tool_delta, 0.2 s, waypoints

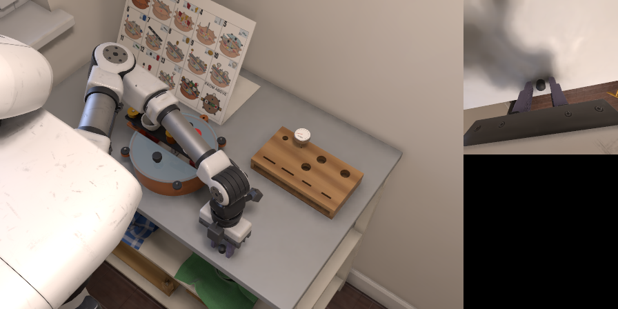R -15 1115 580, -7 99 -10, 80 0 -60, 33. Base. Camera 1949, 0 80 61, 100 -1 0

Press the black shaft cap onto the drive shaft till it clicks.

R500500500500500500467
